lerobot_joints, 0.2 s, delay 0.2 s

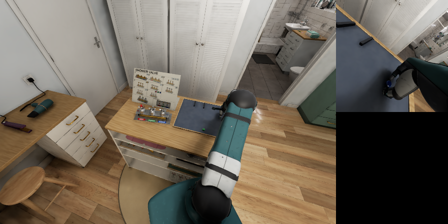R joints 43 56 82 6 -1, 553 -453 24, 0 -1 -100, 74 -67 0, 15, tips 16 25 125, 15 68 125, 6 43 74. Torso joints 659. Base. Head -16 46. Camera -8 150 775, 68 -19 -71, -28 -96 0
{"j1.pos": 43.0, "j2.pos": 56.2, "j3.pos": 81.8, "j4.pos": 5.5, "j5.pos": -1.5, "grip.pos": 16, "thumb_x.pos": 15.6, "thumb_y.pos": 25.2, "thumb_z.pos": 124.9, "index_x.pos": 15.5, "index_y.pos": 68.0, "index_z.pos": 125.4, "middle_x.pos": 6.3, "middle_y.pos": 43.2, "middle_z.pos": 73.7, "t1.pos": 658.6, "forward.pos": 0.0, "left.pos": 0.0, "turn_left.pos": 0.0, "pan.pos": -16.2, "tilt.pos": 45.9}

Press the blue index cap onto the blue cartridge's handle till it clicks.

{"j1.pos": 43.0, "j2.pos": 56.2, "j3.pos": 81.8, "j4.pos": 5.5, "j5.pos": -1.5, "grip.pos": 6, "thumb_x.pos": 15.6, "thumb_y.pos": 32.2, "thumb_z.pos": 124.9, "index_x.pos": 15.5, "index_y.pos": 63.0, "index_z.pos": 125.4, "middle_x.pos": 6.3, "middle_y.pos": 43.3, "middle_z.pos": 74.0, "t1.pos": 658.6, "forward.pos": 0.0, "left.pos": 0.0, "turn_left.pos": 0.0, "pan.pos": -16.2, "tilt.pos": 45.9}
